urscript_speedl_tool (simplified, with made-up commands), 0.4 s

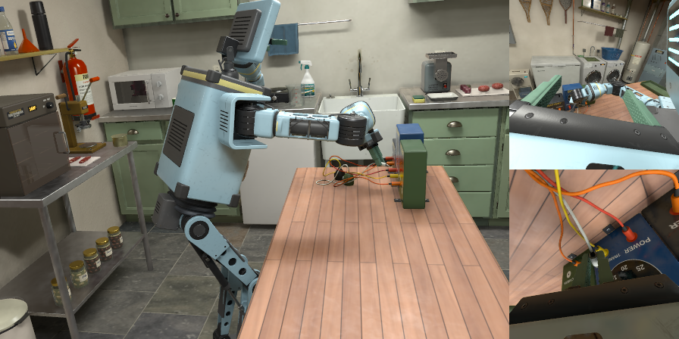R 442 575 1684, 36 88 -31, 67 -2 74, 13. L 76 116 1896, 77 7 -64, -64 9 -76, 110. Base. Camera 682, -3 32 95, 100 8 0

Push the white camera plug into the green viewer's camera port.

right: speedl(in_tool([-0.042, -0.103, 0.017, 0.32, 0.00, 0.62]), a=5)
right: rq_move(255)
left: speedl(in_tool([0.000, 0.000, 0.000, 0.00, 0.00, 0.00]), a=5)
left: rq_move(0)
set_base([0.000, 0.000, 0.000])
